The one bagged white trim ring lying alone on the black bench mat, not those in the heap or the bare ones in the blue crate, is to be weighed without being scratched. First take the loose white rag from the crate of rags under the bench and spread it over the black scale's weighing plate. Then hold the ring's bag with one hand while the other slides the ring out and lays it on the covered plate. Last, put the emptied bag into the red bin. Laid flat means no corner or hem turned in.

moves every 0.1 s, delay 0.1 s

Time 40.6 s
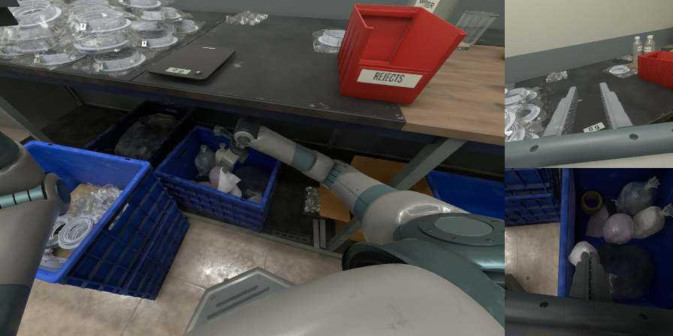C550 R471648374464591519546500589002e572618341 L444506354561509579579500439040e384582300

hold
hold
hold
hold
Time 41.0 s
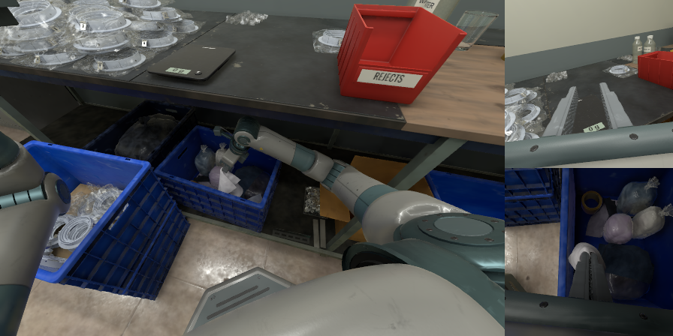C550 R471648374464591519546500589002e572618341 L444506354561509579579500439040e384582300

hold
hold
hold
hold
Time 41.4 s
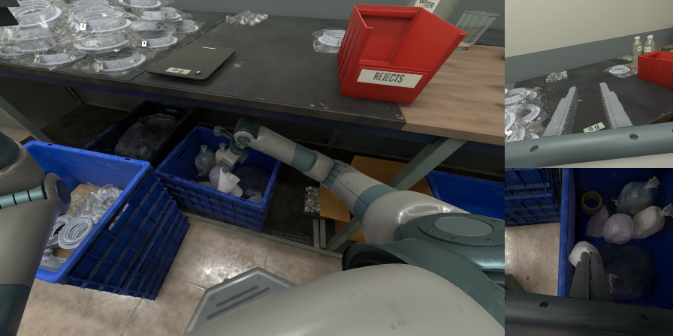C550 R471648374464591519546500589002e572618341 L444506354561509579579500439040e384582300

hold
hold
hold
hold
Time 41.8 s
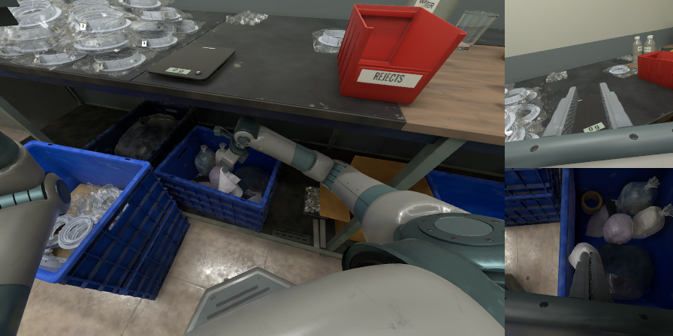C550 R471648374464591519546500589002e572618341 L444506354561509579579500439040e384582300

hold
hold
hold
R498500493497500501500
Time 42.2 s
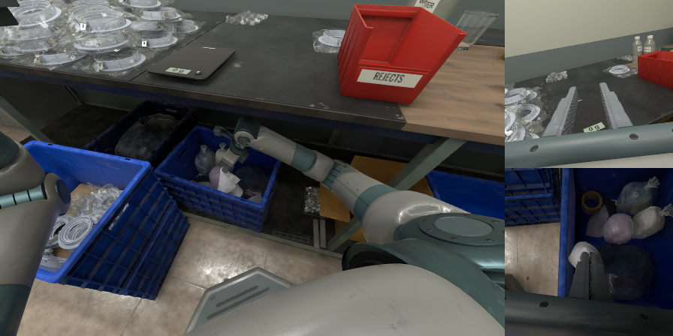C550 R471648374464591519546500589002e572618341 L444506354561509579579500439040e384582300

R495501485494499502500
R491502473488498504500
R489503464485497506500
R487503458482497507500
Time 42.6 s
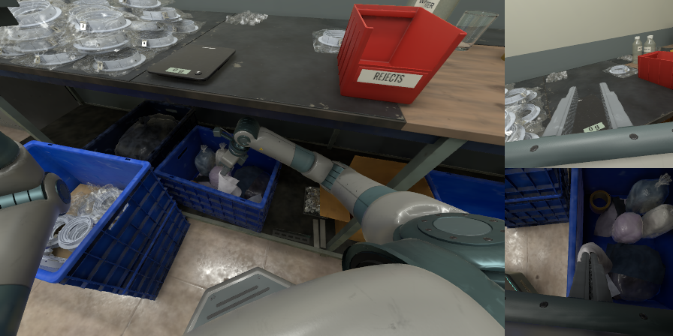C550 R469649367460591509544511589002e571619340 L444506354561509579579500439040e384582300

R488503458482497507500
R489502465485497506500
R492501474489498504500
R495500484493498503500
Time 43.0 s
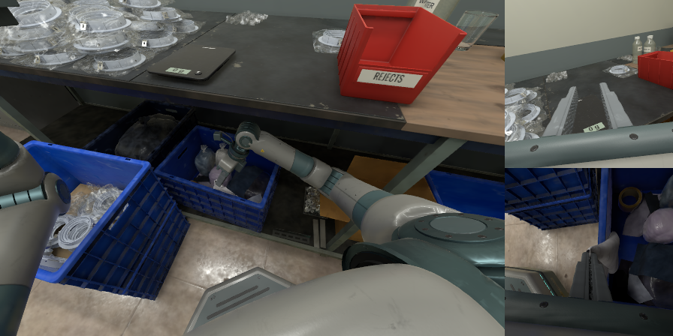C550 R465650355454588491540530587002e570623336 L444506354561509579579500439040e384582300

R498499492
hold
R500499499500500500500
hold
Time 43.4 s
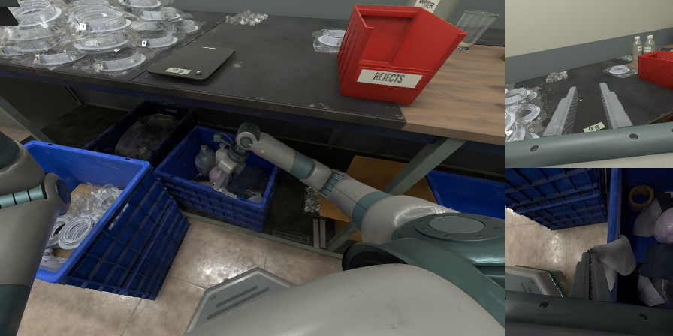C550 R465650353453587488539533586002e570624336 L444506354561509579579500439040e384582300

hold
hold
hold
hold
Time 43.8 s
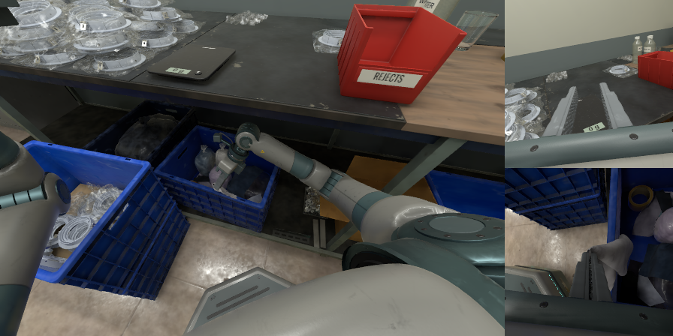C550 R465650353453587488539533586002e570624336 L444506354561509579579500439040e384582300

hold
hold
hold
hold
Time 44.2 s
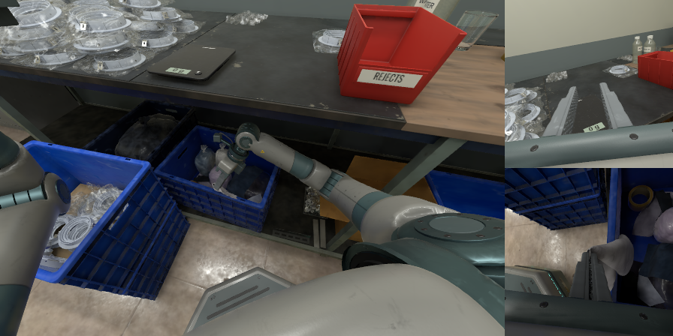C550 R465650353453587488539533586002e570624336 L444506354561509579579500439040e384582300

hold
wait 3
R500499499
R498498494502499501500
R494496487504497503500
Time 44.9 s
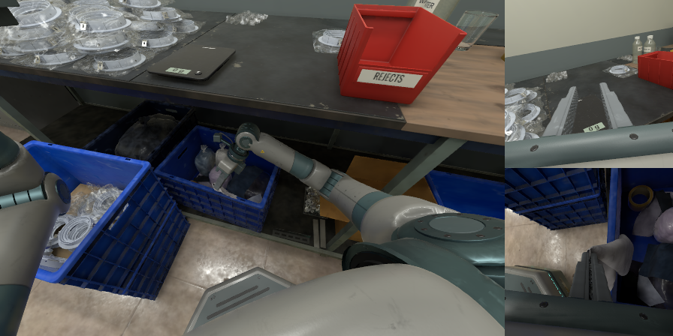C550 R464650353453587488539533586002e570624336 L444506354561509579579500439040e384582300

R489494476508495505500e498511491
R485491467511494507500e497514487
R481486460513493509500
R478480457514493511500
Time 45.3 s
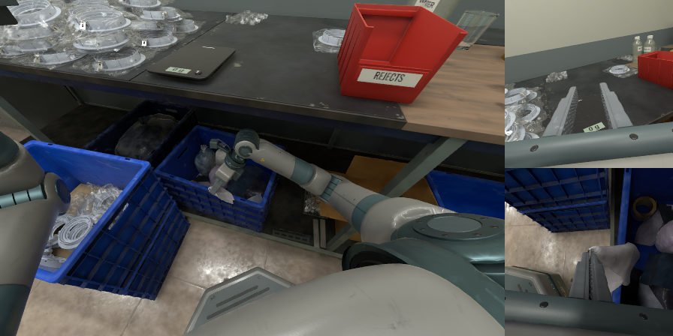C550 R460647343447585495531525592002e570628332 L444506354561509579579500439040e384582300

R477473457513495514500
R477467459512497517500
R480463465509499518500
R483463472506501517500
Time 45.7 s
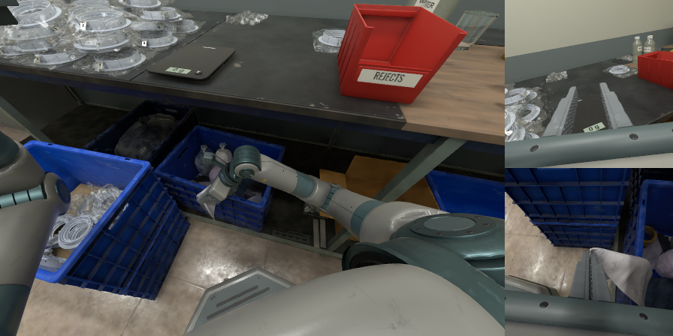C550 R452637330433574504523516596002e568633326 L444506354561509579579500439040e384582300

R488469480503502513500
R492476487502502510500
R496486493
R498493497
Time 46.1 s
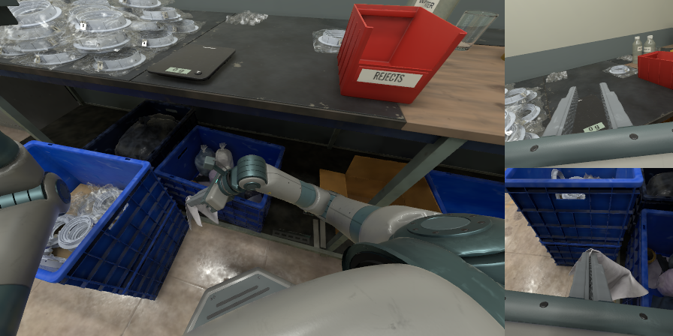C550 R449629325424565508523516596002e567636323 L444506354561509579579500439040e384582300

hold
hold
hold
hold
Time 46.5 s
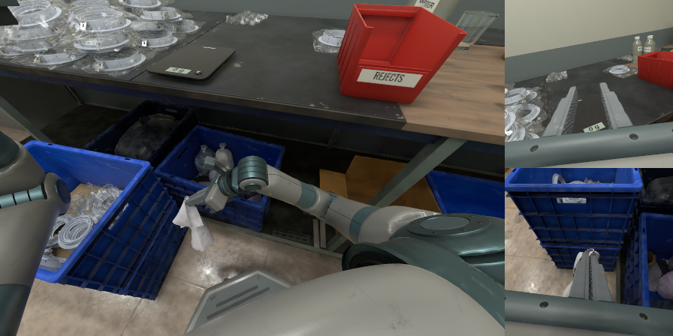C550 R449628325424565508523516596002e567636323 L444506354561509579579500439040e384582300

hold
hold
R500500500
hold
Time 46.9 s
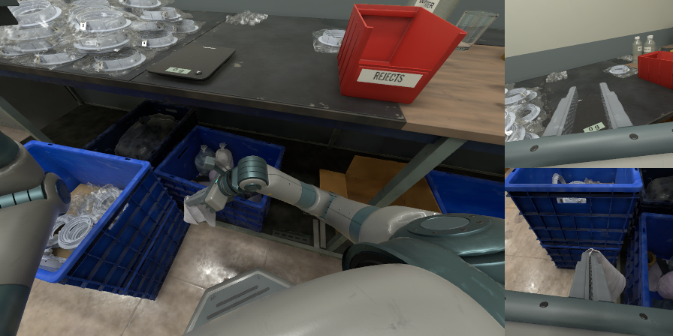C550 R449628325424565508523516596002e567636323 L444506354561509579579500439040e384582300

hold
hold
Re499503496
Re492511485
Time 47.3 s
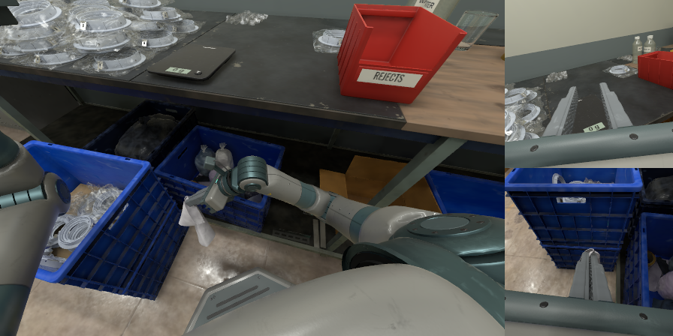C550 R449628325424565508523516596002e567636322 L444506354561509579579500439040e384582300

Re483520473
Re476526464
Re472527460
Re469525458
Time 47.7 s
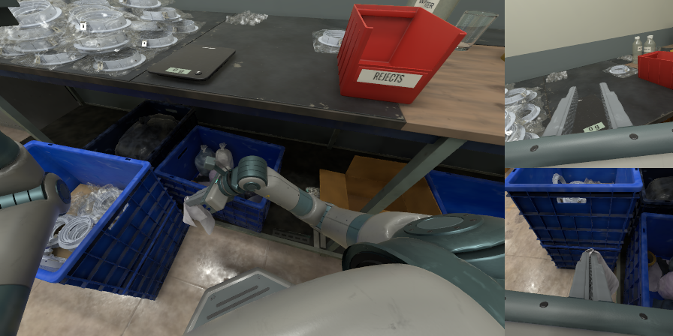C550 R449628325424565507523516596002e560644312 L444506354561509579579500439040e384582300

Re466522458
Re465519459
Re473513469
hold
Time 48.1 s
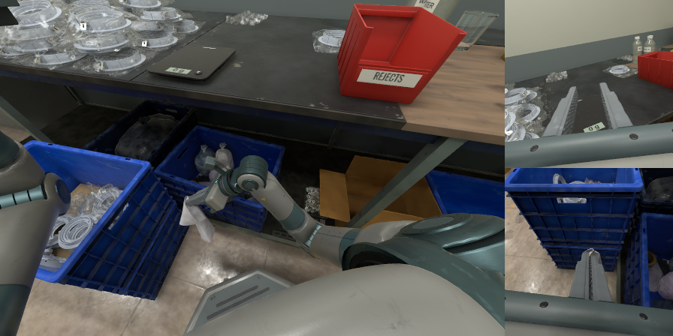C550 R449628325424564507523516596002e549650299 L444506354561509579579500439040e384582300

hold
hold
hold
hold
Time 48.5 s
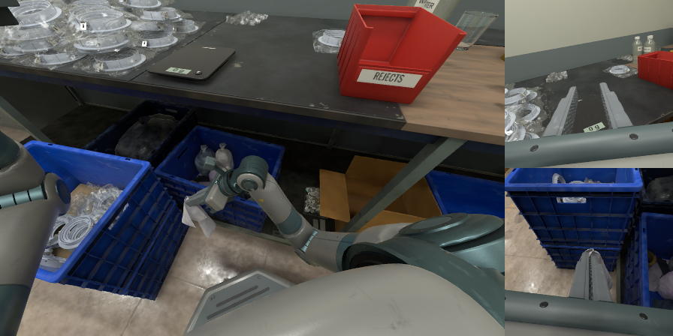C550 R449629325424565508523516596002e548651297 L444506354561509579579500439040e384582300

R501497499 L501497499
R501494499e500495500 L501494499e500496500
R501490499e500491500 L501490499e500492500
R500485500e501486499 L501486499e500488499
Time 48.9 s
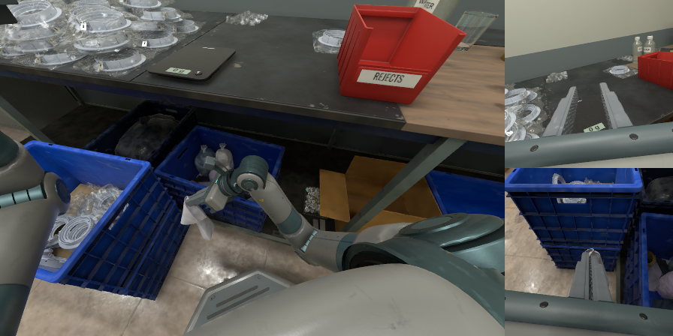C550 R449628325424565508523516596002e548651297 L444505354561509579579500439040e384581300

R500482500e501482499 L501482499e500484499
R500478500e501478500 L501478499e501480500
R500474499e500475500 L501474499e501476500
R501470499e499473502 L501470499e500473501
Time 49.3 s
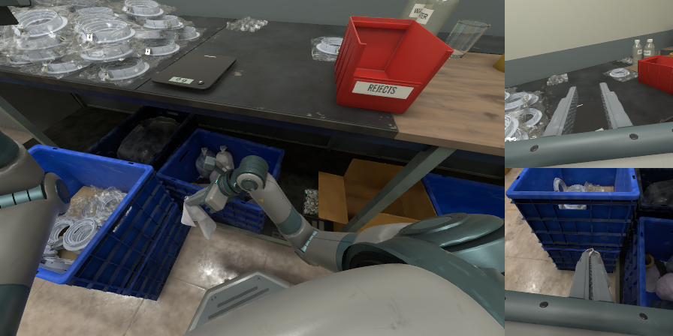C550 R449628325424565508523516596002e548651297 L444506354561509579579500439040e384582300

R501467499e497471504 L500466499e499469501
R501468500e498472504 L500467499e500470501
R500469500e498472503 L501469499e500471501
R500472500e500473501 L501472499e500474500
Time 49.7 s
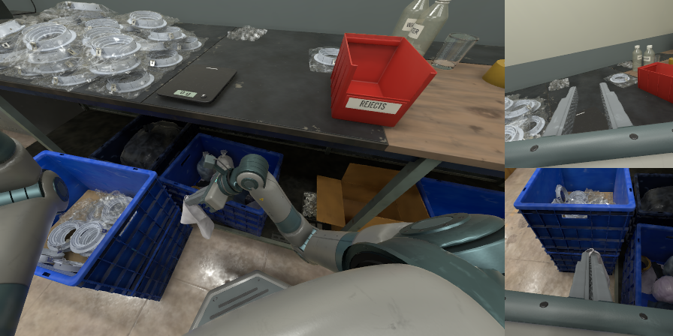C550 R449627325424565508523516596002e547650299 L444504354561509579579500439040e384580301

R500473499e500473500 L501473499e500475499
R501473499e501473499 L501473499e500475499
R501473499e501473499 L501472499e501475500
R501471499e501473500 L501471499e501474500
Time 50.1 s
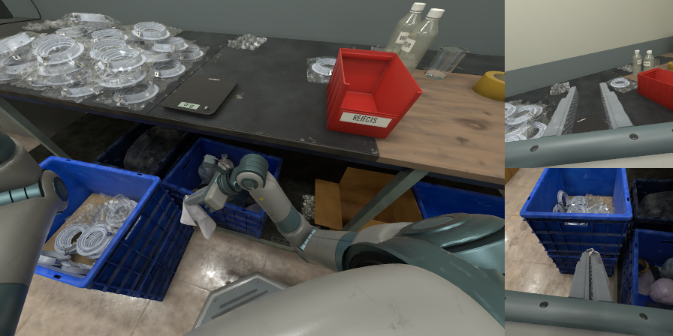C550 R449627325424565508523516596002e547650298 L444504354561509579579500439040e384580300

R500471499e500472501 L501471499e500473500
R500472500e501472500 L501472499e500474499
R500472500e501472500 L501472499e500474499
R501471500e500472500 L501471499e500473500
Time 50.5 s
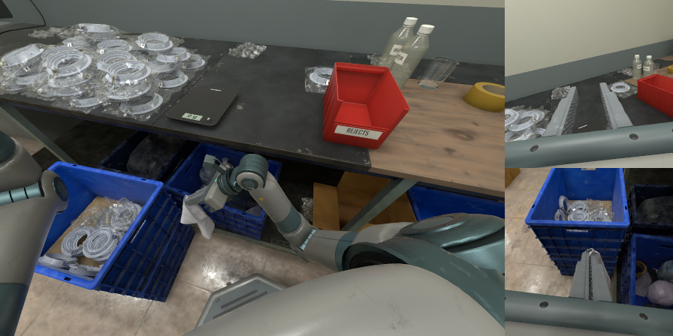C550 R449627325424565508523516596002e547650298 L444504354561509579579500439040e384580300

R501471499e500472501 L501471499e500474500
R501472499e500473500 L501472499e501474500
R500471499e500473501 L501471499e501474500
R501472499e500473500 L501472499e501474500
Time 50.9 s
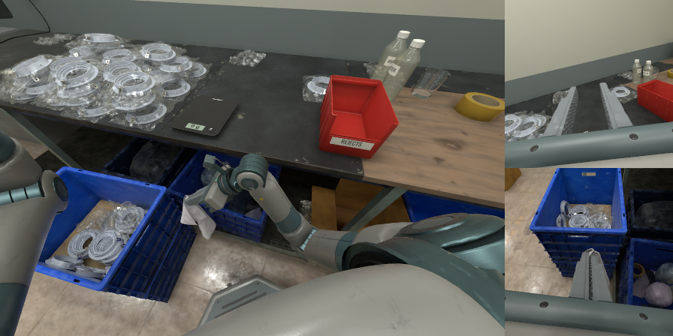C550 R449627325424565508523516596002e547650298 L444504354561509579579500439040e384580300

R501472499e500473500 L501472499e500474500
R501473499e501474500 L501473499e500476499
R500472500e500473501 L501472499e500474500
R500472500e500473501 L501472499e500475500
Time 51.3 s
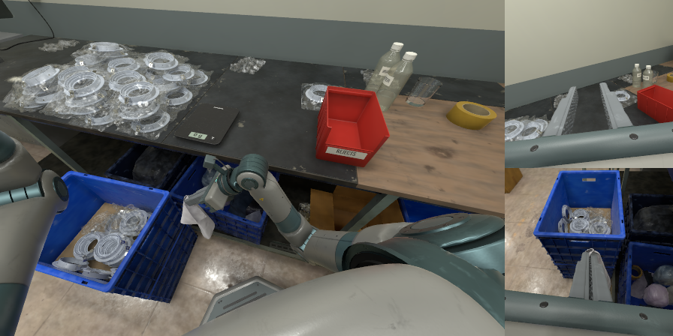C550 R449627324424565508523516596002e547650298 L444504354561509579579500439040e384580300

R500473500e501473500 L501473499e500475500
R501472499e501473500 L501472498e500475500
R501473499e501473500 L501473498e501475500
R501472499e500473501 L501472498e500474500
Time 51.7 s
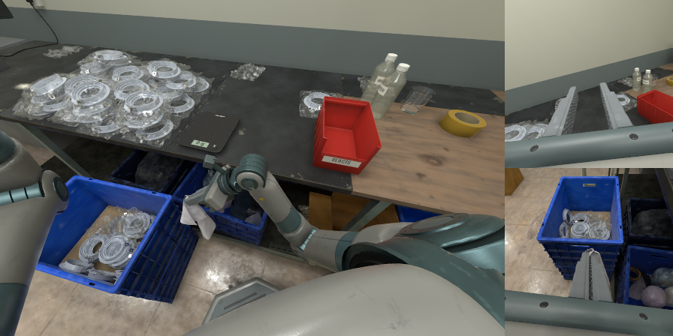C550 R449627325424565508523516596002e547650298 L444504354561509579579500439040e384580300

R501473499e501474500 L501473499e501476500
R500473499e500473500 L501472499e500475500
R500473499e501473500 L501472499e500475500
R500471499e500473501 L501471499e500474500
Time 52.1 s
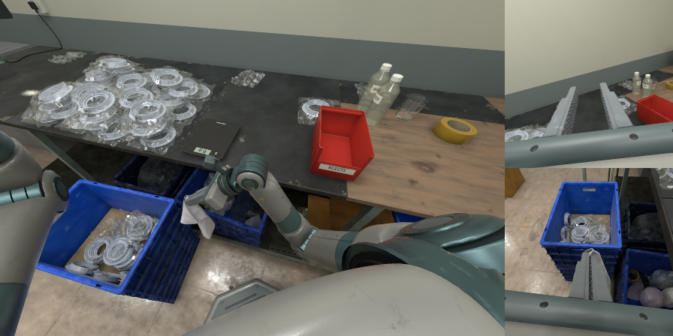C550 R449627324424565508523516596002e547650298 L444504354561509579579500439040e384580300

R501472499e500473501 L501472499e500474500
R501471499e499473501 L501472499e500474500
R501472500e500473500 L501472499e500475500
R501472500e500472500 L501472499e500474500
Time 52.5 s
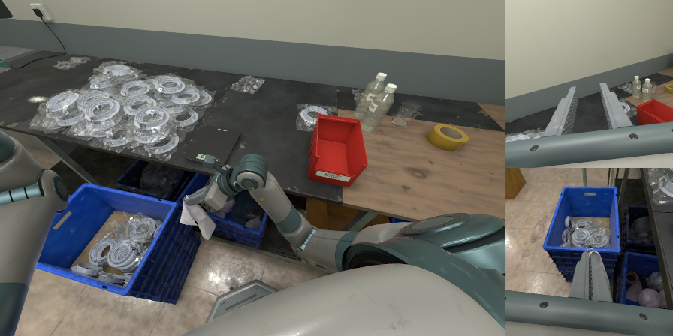C550 R449627324424565508523516596002e547650298 L444504354561509579579500439040e384580300

R501472500e501472500 L501472499e501474500
R501473499e501473500 L501472499e501475500
R501473499e501473500 L501472499e501475500
R500474499e501474499 L501474499e500477499
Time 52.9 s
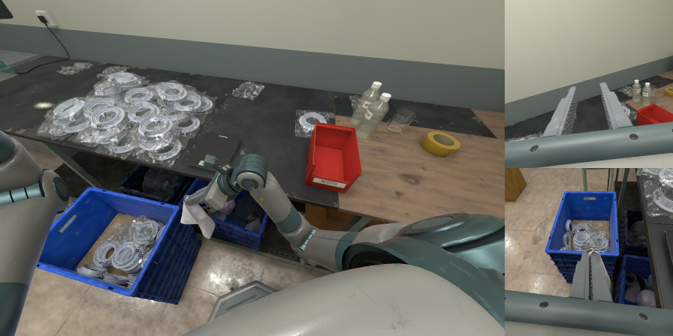C550 R449627324424565508523516596002e547651298 L444504354561509579579500439040e384580300

R500476499e503474497 L501477498e501479498
R500480499e504477497 L501481498e501483498
R501485499e503483498 L501485498e501488498
R501490499e501489499 L501489499
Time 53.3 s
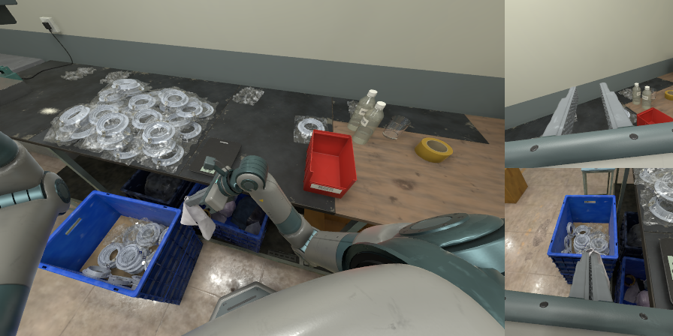C550 R449629324424565508523516596002e548651297 L444506354561509579579500439040e384582300

R501494499
hold
hold
hold
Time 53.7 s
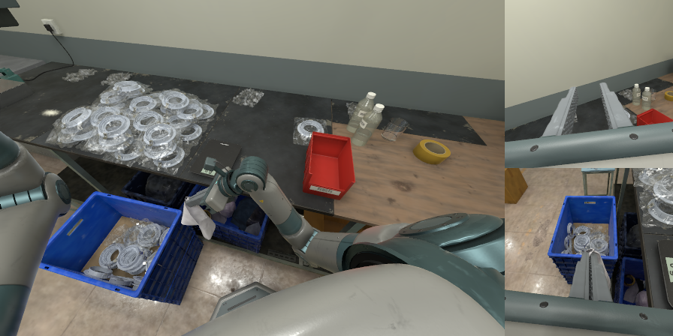C550 R449629324424565508523516596002e548651297 L444506354561509579579500439040e384582300

R497490502501500502500
R492480505501501504500
R485465509502502506500
R479454512503503508500
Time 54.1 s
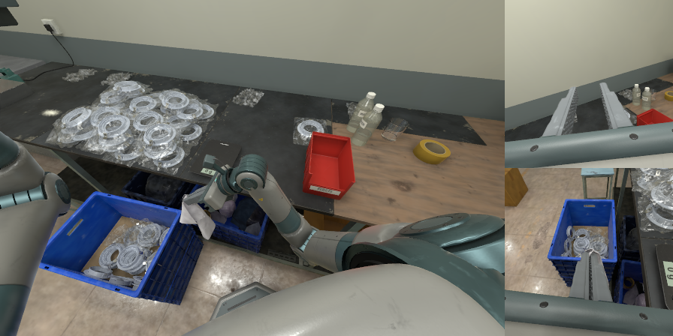C550 R446624326422562509523516596002e545650299 L444506354561509579579500439040e384582300

R474445515504503510500e461484522
R472440516504503511500e458482522
R471437517504503512500e456479523
R472435518505504511500e457476524
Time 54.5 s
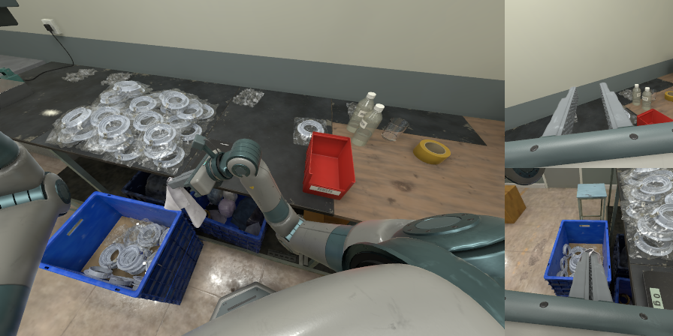C550 R437605331416552514525514596002e532644307 L444506354561509579579500439040e384582300

R478435521505505510500e468470535
R485435525505507508500e480463546
R496437529505509506500e498454562 L502499499
R507438533505511503500e512443573
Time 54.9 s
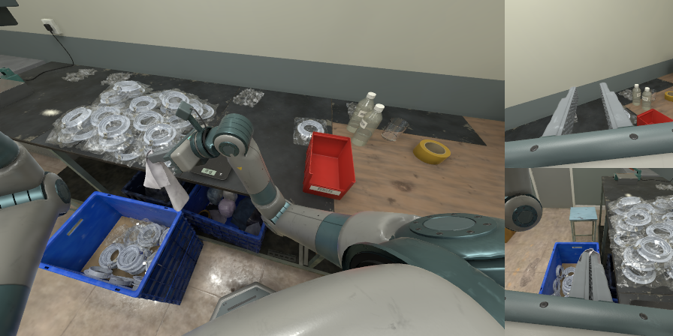C550 R431584340413543523531512594002e523633321 L444506354561508579579500439040e385582300

R519443536505512500500e526432579
R529447539504513496500e536423578
R536454541503514494500e544418571
R541459544501516493500e550414561
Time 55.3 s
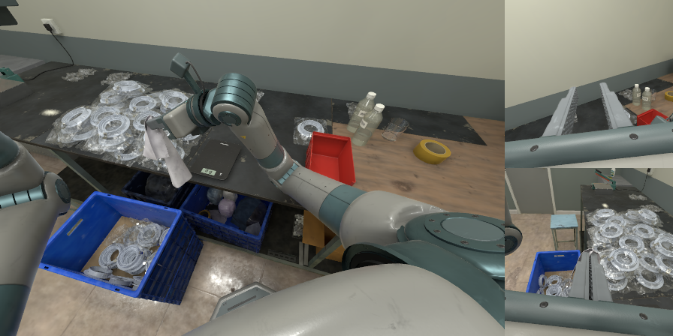C550 R438566352418544538545506589002e533608347 L444506354561509579579500439040e385582299

R543467546499518492500e554415550
R545474548496519491500e556417539
R545483547494519491500e556423528
R544490547491519491500e554429519
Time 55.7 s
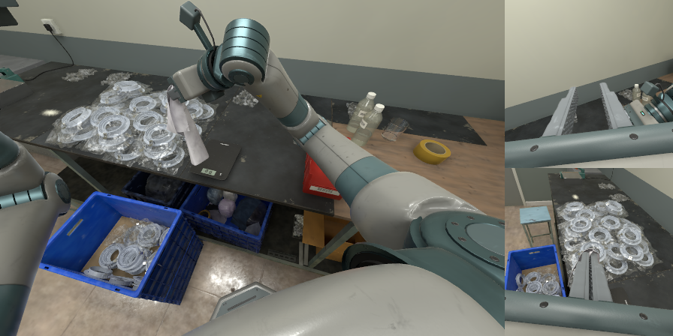C550 R453557368433553552563503578002e551580362 L444506354561509579579500439040e384582299

R542496545490519491500e549437512
R541499544489519492500e542444506
R540501542489519492500e535448502
R540501542489520492500e530453500 L501500499
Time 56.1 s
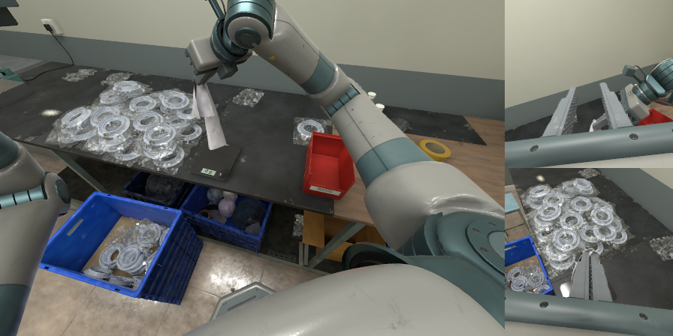C550 R466556384451565558579505561002e566560365 L444506354561509579579500439040e384582299

R541501542489520492500e523459498 L503507499500499500500e501503499
R540501541490519492500e519461497 L506517500499498501500e504515497
R538500539490518492500e515461496 L510532502498496502500
R534499535491516493500e511465496 L515544503497494502500
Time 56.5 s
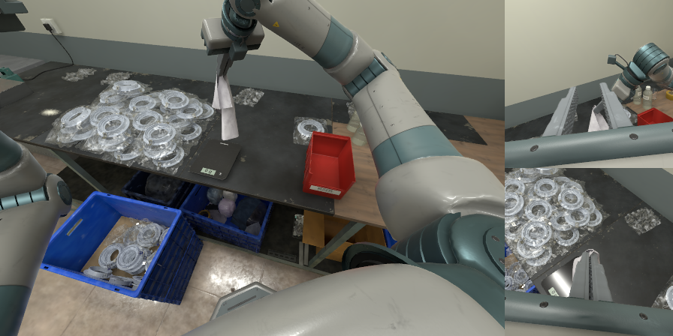C550 R479557398471576558591503541002e574545364 L445510354559510580581500441040e385585299

R528500527493513494500 L518556504496493502500
R520499518495509496500e502484498 L520561505496492503500
R511499510498506498500e499490499 L521563506496492503500
R505498504499503499500 L522563506495491503500
